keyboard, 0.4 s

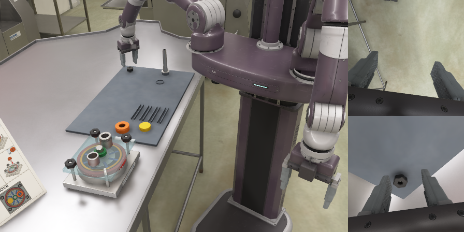R -247 735 1561, -8 99 12, -84 0 -55, 54. L 298 636 589, 0 100 0, 79 0 -61, 94. Base. Camera 1630, -2 56 83, 100 3 0

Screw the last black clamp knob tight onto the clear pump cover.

R> d4 f3 w39 q2 j1
